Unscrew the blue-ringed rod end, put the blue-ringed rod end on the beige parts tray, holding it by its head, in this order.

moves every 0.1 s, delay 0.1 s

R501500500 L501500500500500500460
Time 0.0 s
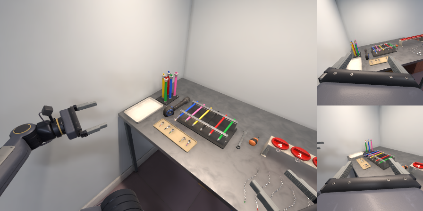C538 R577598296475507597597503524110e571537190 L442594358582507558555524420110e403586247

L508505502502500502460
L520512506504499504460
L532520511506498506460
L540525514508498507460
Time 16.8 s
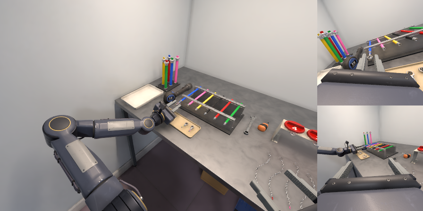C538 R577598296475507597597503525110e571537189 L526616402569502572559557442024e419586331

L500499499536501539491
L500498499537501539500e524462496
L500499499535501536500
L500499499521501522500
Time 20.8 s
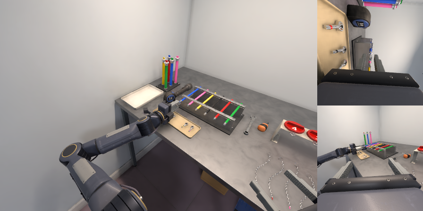C538 R577598296475507597597503525110e571537189 L526616402569502572510401493024e414629332

L500499500536501538500e495460500
L500499499536501538500
L500499499537501539500
L500499499537501538500e502462499
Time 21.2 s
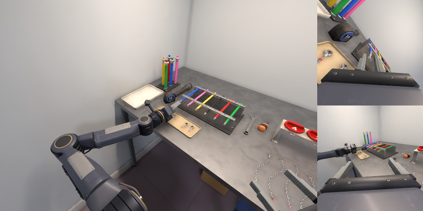C538 R577598296475507597597503525110e571537189 L526616402569502572557437447024e412614332

L500499499537501538500
L500499499536501538500
L501499499537501539500
L500499499536501539500e511460498
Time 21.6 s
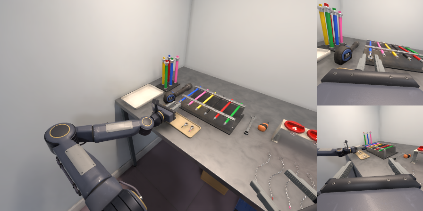C538 R577598296475507597597503525110e571537189 L526616402569502572571511431024e414598332

L500499499536501539500e514458497
L500499499536501538500e517460497
L500499499536501538500
L500499499536501538491e522463497
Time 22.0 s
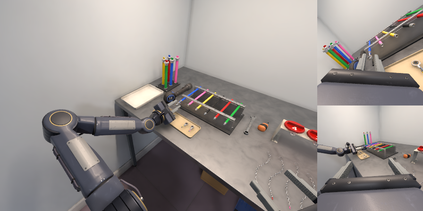C538 R577598296475507597597503525110e571537189 L526616402569502572544578455024e421581330

L500499499537501539500
L500499500535501536500e523469497
L500499500522501522500
L500498499508500508500
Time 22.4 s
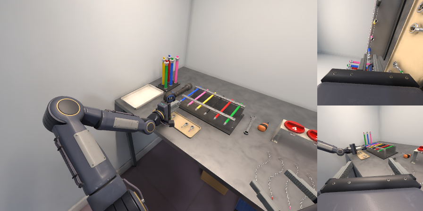C538 R577598296475507597597503525110e571537189 L526616402570501572500600498015e429570329

hold
L500499499499500500485
hold
hold
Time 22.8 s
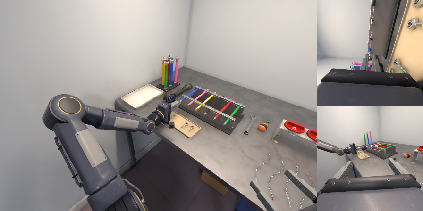C538 R577598296475507597597503525110e571537189 L526615402569502572499600498009e430569329

hold
L500500499498500497500
L500500499485499484500
L500500499471499470500e482523503
L500500499464499462500
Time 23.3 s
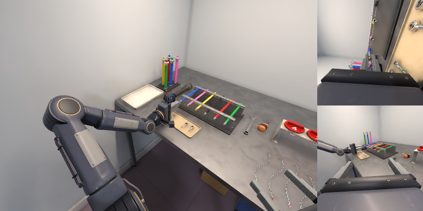C538 R577598296475507597597503525110e571537189 L526616402569502572514598485009e426574330

L500500499463499461500e478536504
L500500499462499460500e480537503
L500500499462499460500
L500500499462499460500e485540503
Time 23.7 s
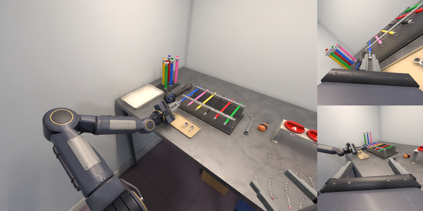C538 R577598296475507597597503525110e571537189 L526616402569502572559555442009e417589331

L500500499463499460500
L500500499463499461500e490538502
L500499499463499461500
L500499499463499461500
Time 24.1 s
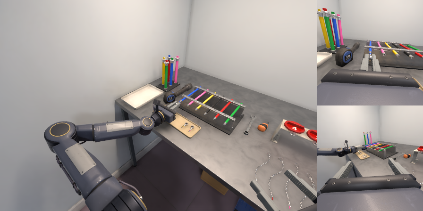C538 R577598296475507597597503525110e571537189 L526616402569502572571480433009e413605332

L500499499463499460500e496539501
L500499499463499461500
L500499499463499461500
L500499499464499462500e505540501
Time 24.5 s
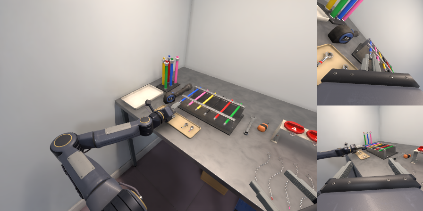C538 R577599296475507597597503525110e572537190 L526616402569502572540416464009e412622332

L500499499466499464515e504535500
L500499499480499478500
L500499499493500492500
hold
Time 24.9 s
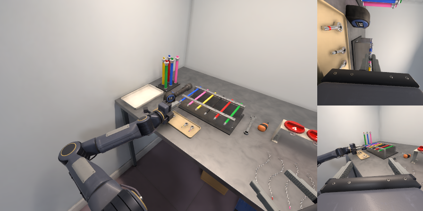C538 R577598296475507597597503525110e571537189 L526616402569502572501400502009e414631333

hold
hold
L500499499503500503500
L500499499515500516500
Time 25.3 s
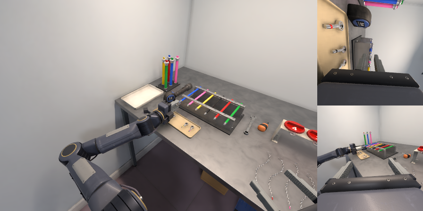C538 R577598296475507597597503525110e571537189 L526616402570502572501400501024e414631333

L500499499529500530500
L500499499536501537500
L500499499538501540500e496460499
L500499499537501539500
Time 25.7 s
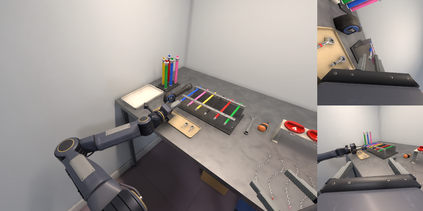C538 R577598296475507597597503525110e571537189 L526616402569502572542418462024e412617332

L500499499536501538500e502461499
L500500499537501539500
L500499499537501539500
L500499499536501538500e509461498
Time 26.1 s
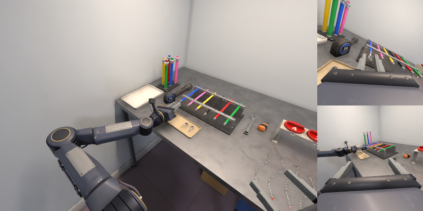C538 R577598296475507597597503525110e571537189 L526616402569502572571482432024e414602332

L500499499536501538500
L500499498537501539500
L500499499537501539500e517460497
L500499499536501538500
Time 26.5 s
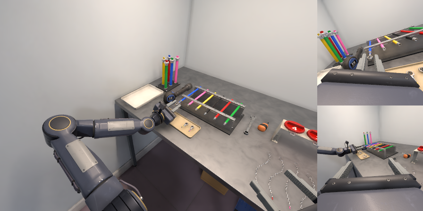C538 R577598296475507597597503525110e571537189 L526616402569502572559557442024e419585331

L500499499537501539491e522462497
L500499499537501539500
L500499499534501536500e523469497
L500499499522500523500
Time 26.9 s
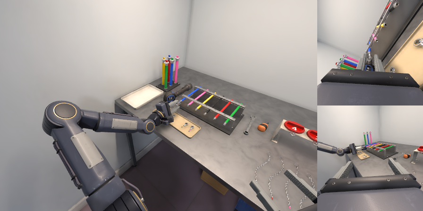C538 R577598296475507597597503525110e571537189 L526616402569502572513598486015e428571330

L500498499508500509500
hold
L499499499500500500485
hold
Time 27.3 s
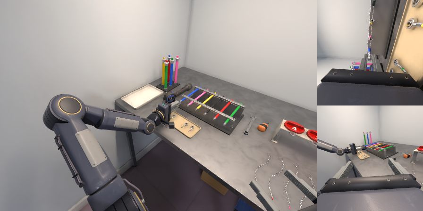C538 R577599296475507597597503525110e571537189 L526616402569502572498600499009e430569329

hold
L500500499
L500500499497500497500
L500500499485500484500e491512501
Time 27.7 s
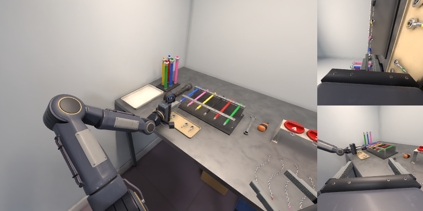C538 R577599296475507597597503525110e571537190 L526616402569502572500600497009e430569329

L500500499471499470500
L500500499464499462500e479531504
L500500499462499460500
L500500499462499460500
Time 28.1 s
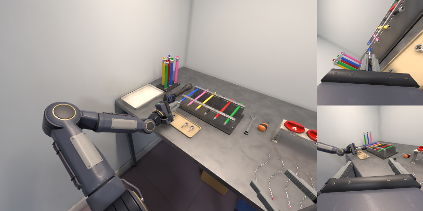C538 R577598296475507597597503525110e571537189 L526616402569502572545577455009e422581331

L500500499463499461500e481540503
L500500499462499460500
L500500499463499461500e487538502
L500500499463499460500
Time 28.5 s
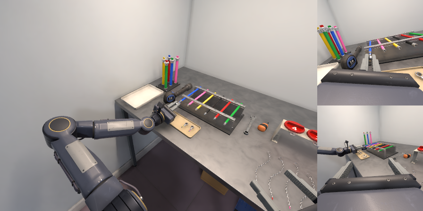C538 R577598296475507597597503525110e571537189 L526616402569502572572510431009e415597332

L500500499463499460500
L500500499462499460500e494535501
L500500499462500461500
L500500499462499460500
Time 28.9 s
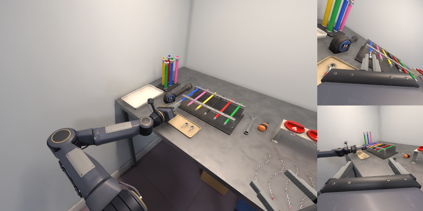C538 R577598296475507597597503525110e571537189 L526616402569502572556436447009e412612332

L500500499463499461500
L500499499463499461500e502538500
L500499499465499464500
L500500499478499477500
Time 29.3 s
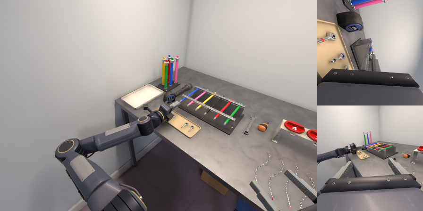C538 R577598296475507597597503525110e571537189 L526616402569502572509401494009e413628332

L500500499492500491500
hold
hold
L500500499500500501515
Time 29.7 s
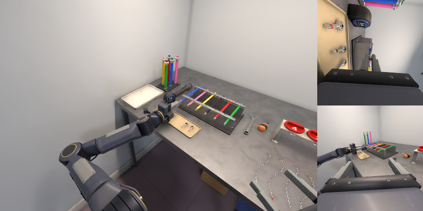C538 R577598296475507597597503525110e571537189 L526616402569502572500400502009e414631332

hold
hold
hold
L500499499
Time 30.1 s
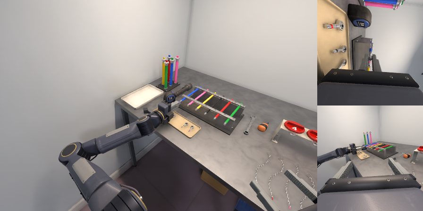C538 R577598296475507597597503525110e571537189 L526616402569502572501400502024e414631332

hold
L500498499503500503500
L500499499516500516500
L500499499529501530500
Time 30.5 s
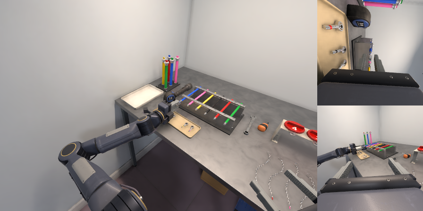C538 R577598296475507597597503525110e571537189 L526616402569502572510401493024e413628333

L500499499536501538500e494460499
L500499499537501539500
L500499499537501539500
L500499499536501538500e502463499
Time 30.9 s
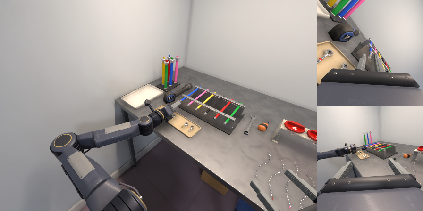C538 R577598296475507597597503525110e571537189 L526615402569502572557438447024e412612332

L500499499537501538500
L500499498538501539500e506461498
L500500499536501538500
L500499499537501539500
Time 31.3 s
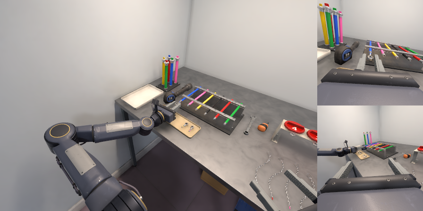C538 R577598296475507597597503525110e571537189 L526616402569502572572511431024e415597332

L500499499536501539500e514461497
L500499499536501539500e517459497
L500499499537501539500e521459497
L499499499537501538491
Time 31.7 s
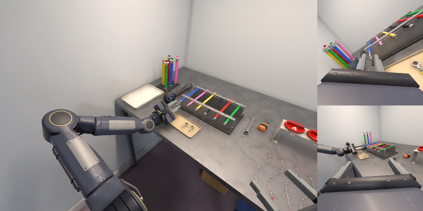C538 R577598296475507597597503525110e571537189 L526616402569502572544578455024e421581330

L500499499537501539500e524465496
L500499499534501536500
L500498499522501523500
L500499499508500509500
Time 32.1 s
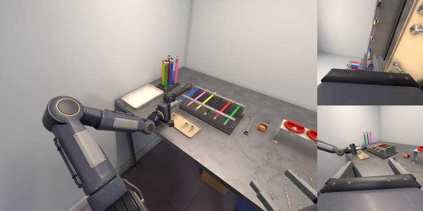C538 R577598296475507597597503525110e571537189 L526616402570502572500600498015e429569329

Le504496500
L500499499500500500485
hold
hold
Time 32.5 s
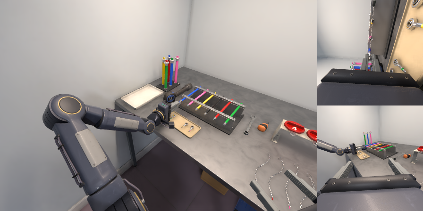C538 R577598296475507597597503525110e571537189 L526616402569502572498600499009e430568329

hold
L499500499497500497500
L500500499485499484500
L500500499471499470500e482522503
L499500499464499462500
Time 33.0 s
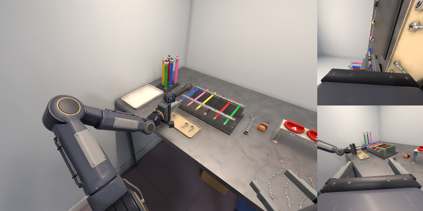C538 R577598296475507597597503525110e571537189 L526616402569502572513598485009e426573330

L499500499462499460500e477535503
L499500499463499461500
L500500499463499461500e482538503
L500500499463499461500
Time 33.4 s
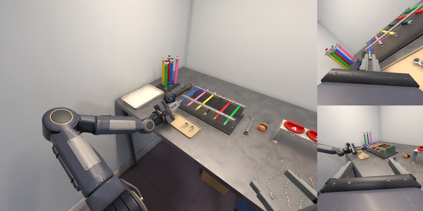C538 R577599296475507597597503525110e571537190 L526616402569502572559555441009e417589331

L500500499463499461500e487538502
L500500499463499461500
L500500499462499460500
L500500499462499460500e495538502
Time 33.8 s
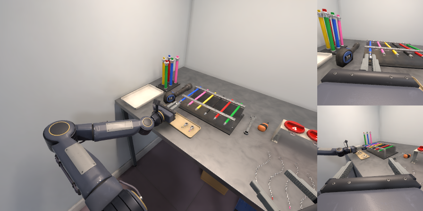C538 R577598296475507597597503525110e571537189 L526615402569502572571480432009e413605332

L500500499463499461500
L500500499462499461500
L500500499463499461500e501538501
L500500498463499461500
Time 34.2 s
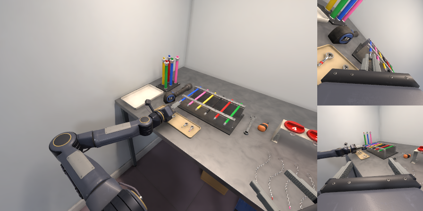C538 R577598296475507597597503525110e571537189 L526616402569502572541416463009e412620332

L500500498465499463515
L500500498477500476500
hold
hold
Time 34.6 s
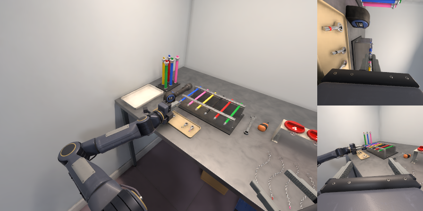C538 R577598296475507597597503525110e571537189 L526615402570502572501400502009e414631332

L500499499
hold
L500499499503500503500
L500499499515500516500e496480500
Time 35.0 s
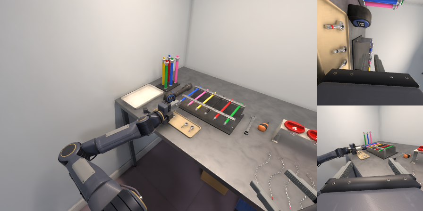C538 R577598296475507597597503525110e571537189 L526616402570502572501400501024e414630332

L500499499529500530500
L500499499536501537500
L500499498537501539500e498459499
L500499499537501539500
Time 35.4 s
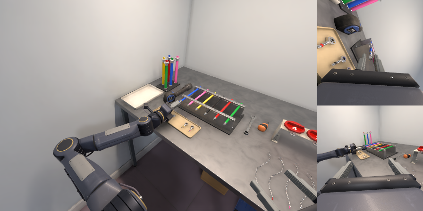C538 R577598296475507597597503525110e571537189 L526616402569502572542417462024e412616332

L500499499536501538500
L500499499537501538500
L500499499536501538500e507462499
L500499499537501539500
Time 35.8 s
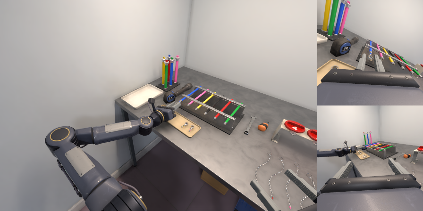C538 R577598296475507597597503525110e571537189 L526615402569501572571482432024e414600331

L500499499536501539500
L500500499536501538500e515460497
L500498499537501538500
L500499499536501538500
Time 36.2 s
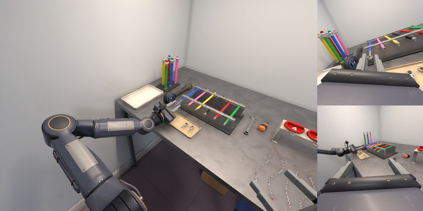C538 R577598296475507597597503525110e571537189 L526616402569502572559557442024e419584330

L500499499536501539491e523462497
L500499499536501538500
L500499499535501536500e524469497
L500499499521500522500
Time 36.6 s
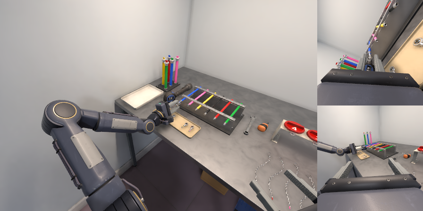C538 R577599296475507597597503525110e571537189 L526616402569502572513598485024e428570329

L500498499509500509500
hold
L499500500499500500485
L500499499
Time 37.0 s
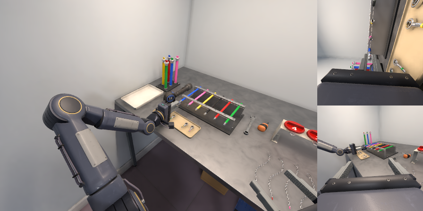C538 R577598296475507597597503525110e571537189 L526616402569501572499600499009e430568329

hold
hold
L500500499498500497500
L500500499485500484500
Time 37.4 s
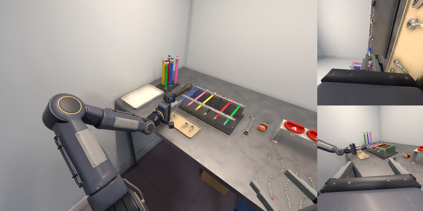C538 R577598296475507597597503525110e571537189 L526616402569502572499600498009e430568329

L500500499471499470500e482523503
L500500499464499462500
L500500499463499461500e478534503
L500500499463499461500
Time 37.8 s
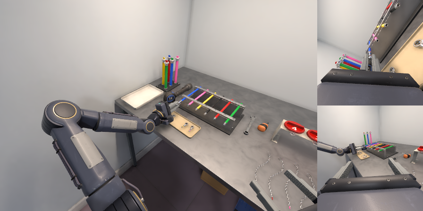C538 R577598296475507597597503525110e571537189 L526616402569502572540583460009e421580330

L500500499463499461500
L500500499463499461500e483539503
L500500499463499461500
L500500499462499460500e490537502
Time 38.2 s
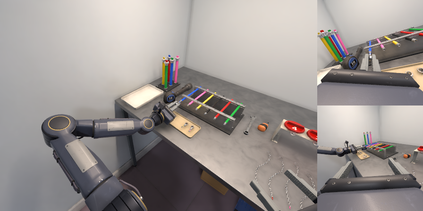C538 R577598296475507597597503525110e571537189 L526616402569502572570519432009e415596331

L500500499463499461500
L500500499463499461500
L500499499464499462500
L500499499463499461500e498537501
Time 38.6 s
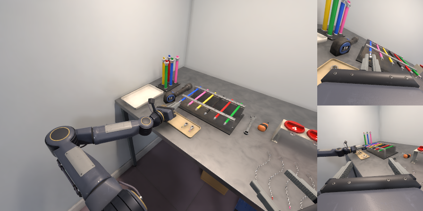C538 R577598296475507597597503525110e571537189 L526615402569502572560443444009e412612332

L500499499463499461500
L500499499463499460500e504539501
L500499499465499463500
L500499499479500478500
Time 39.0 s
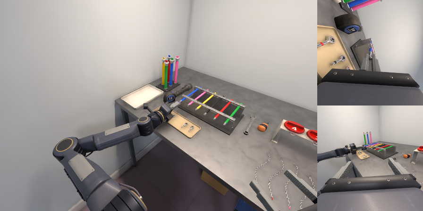C538 R577599296475507597597503525110e571537189 L526616402569502572515402488009e413627332

L500499499492500491500
hold
hold
L500500499500500501515
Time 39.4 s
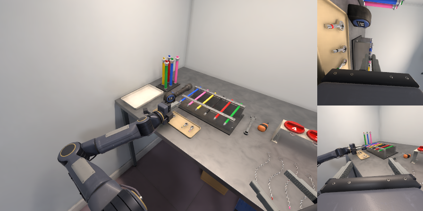C538 R577599296475507597597503525110e571537189 L526616402569501572500400502009e413630332

hold
hold
hold
hold
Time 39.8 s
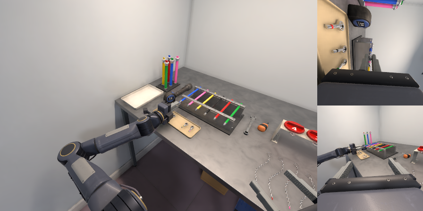C538 R577599296475507597597503525110e571537189 L526616402569502572501400502023e413630332

hold
L500498499503500503500
L500498499516500516500
L500499499529501530500
